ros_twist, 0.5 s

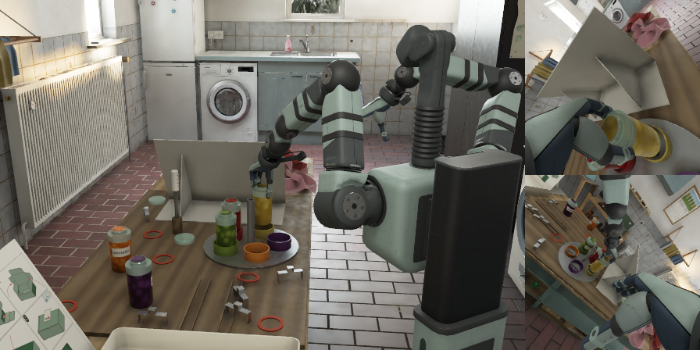R 353 -60 333, 0 0 -100, 63 78 0, 81, tips 13 -10 103, 18 89 104, 3 90 105, -11 90 102. L 506 199 160, 1 1 -100, -99 -10 -1, 52, tips 12 -7 105, 20 -72 106, 6 -72 106, -9 -36 47. Base. Camera -886 874 720, 85 -41 -31, -44 -90 0

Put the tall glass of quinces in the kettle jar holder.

right_twist: {linear: {x: 0.000, y: 0.001, z: 0.000}, angular: {x: 0.00, y: 0.00, z: 0.00}}
right_gripper: {position: 0.081}
right_thumb: {thumb_x: 0.000, thumb_y: 0.000, thumb_z: 0.000}
right_index: {index_x: 0.000, index_y: 0.000, index_z: 0.000}
right_middle: {middle_x: 0.000, middle_y: 0.000, middle_z: 0.000}
right_ring: {ring_x: 0.000, ring_y: 0.000, ring_z: 0.000}
left_twist: {linear: {x: 0.000, y: 0.000, z: -0.066}, angular: {x: -0.02, y: -0.01, z: 0.00}}
left_gripper: {position: 0.037}
left_thumb: {thumb_x: 0.000, thumb_y: 0.000, thumb_z: 0.000}
left_index: {index_x: 0.000, index_y: 0.000, index_z: 0.000}
left_middle: {middle_x: 0.000, middle_y: 0.000, middle_z: 0.000}
left_ring: {ring_x: 0.000, ring_y: 0.000, ring_z: 0.000}
cmd_vel: {linear: {x: 0.000, y: 0.000}, angular: {z: 0.000}}
